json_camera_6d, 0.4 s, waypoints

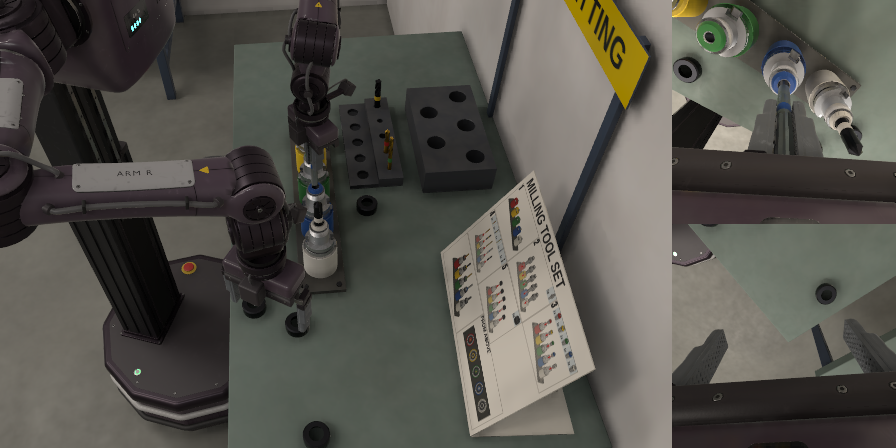R -103 131 1008, 0 63 78, 90 35 -28, 110. L -44 -128 1317, 1 63 78, 57 64 -52, 13. Base. Camera 1174, -1 -63 -78
{"right": {"position": [-0.103, 0.131, 1.008], "rotation": [0.444, -0.696, 0.565, 0.896, 0.346, -0.279], "gripper": 0.110}, "left": {"position": [-0.044, -0.128, 1.317], "rotation": [0.825, -0.442, 0.353, 0.565, 0.637, -0.524], "gripper": 0.013}, "base": [0.000, 0.000, 0.000]}

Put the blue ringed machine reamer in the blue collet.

{"right": {"position": [-0.103, 0.130, 1.008], "rotation": [0.444, -0.696, 0.565, 0.896, 0.345, -0.279], "gripper": 0.110}, "left": {"position": [-0.043, -0.119, 1.328], "rotation": [0.825, -0.443, 0.350, 0.565, 0.640, -0.520], "gripper": 0.000}, "base": [0.000, 0.000, 0.000]}
